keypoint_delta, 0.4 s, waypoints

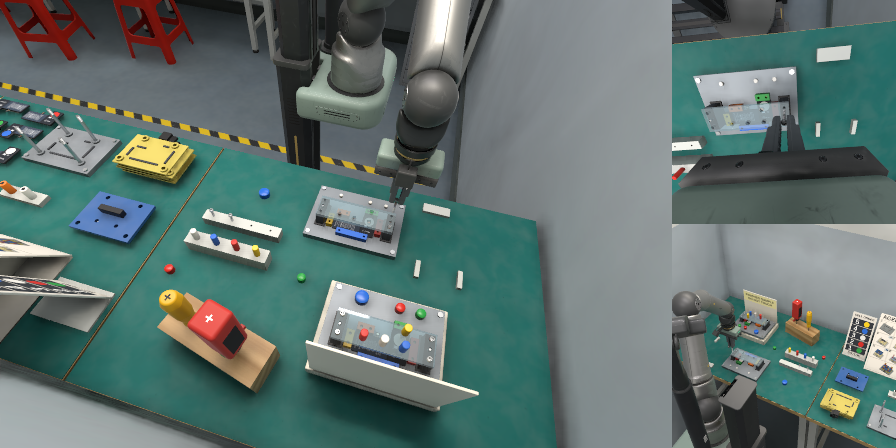R 145 500 406, -1 100 0, 96 1 -27, 8. Base. Camera 1440, 3 83 56, 100 -4 0

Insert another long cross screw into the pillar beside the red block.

R499517500508500498493500502 B500500500
